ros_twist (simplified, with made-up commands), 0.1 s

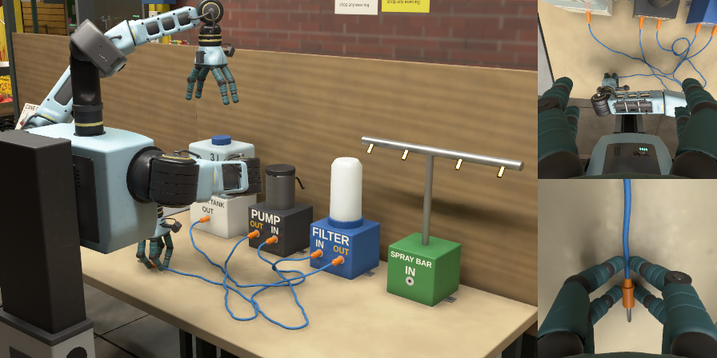R 311 91 15, 1 -6 -100, -99 -14 0, 2, tips 19 -9 132, 19 9 133, -19 13 130, -19 -12 130. L 467 17 456, 0 0 -100, 0 -100 0, 112, tips 19 66 131, 19 -66 131, -19 -66 131, -19 66 131. Base. Camera -870 -1208 735, 76 59 -27, 61 -79 -1

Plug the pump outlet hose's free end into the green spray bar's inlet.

right_twist: {linear: {x: 0.000, y: 0.000, z: 0.000}, angular: {x: 0.00, y: 0.00, z: 0.00}}
right_gripper: {position: 0.000}
right_thumb: {thumb_x: 0.000, thumb_y: 0.000, thumb_z: 0.000}
right_index: {index_x: 0.000, index_y: 0.000, index_z: 0.000}
right_middle: {middle_x: 0.000, middle_y: 0.000, middle_z: 0.000}
right_ring: {ring_x: 0.000, ring_y: 0.000, ring_z: 0.000}
left_twist: {linear: {x: 0.000, y: 0.000, z: 0.000}, angular: {x: 0.00, y: 0.00, z: 0.00}}
left_gripper: {position: 0.112}
left_thumb: {thumb_x: 0.000, thumb_y: 0.000, thumb_z: 0.000}
left_index: {index_x: 0.000, index_y: 0.000, index_z: 0.000}
left_middle: {middle_x: 0.000, middle_y: 0.000, middle_z: 0.000}
left_ring: {ring_x: 0.000, ring_y: 0.000, ring_z: 0.000}
cmd_vel: {linear: {x: 0.000, y: 0.000}, angular: {z: 0.00}}
